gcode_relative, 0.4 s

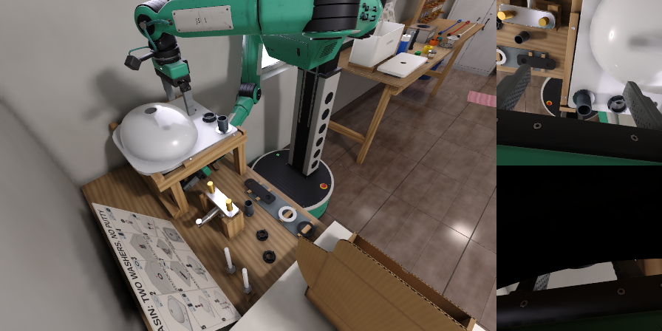R 706 -22 27, 95 4 -32, -4 100 0, 62. L 653 72 420, 0 0 -100, 0 -100 0, 110. Base. Camera 879 667 751, -43 -56 -70, -76 65 -5

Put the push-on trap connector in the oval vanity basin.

T1 G91 G1 X8.1 Y1.1 Z-2.8 A0.3 B-0.1 C0.0 S62.4
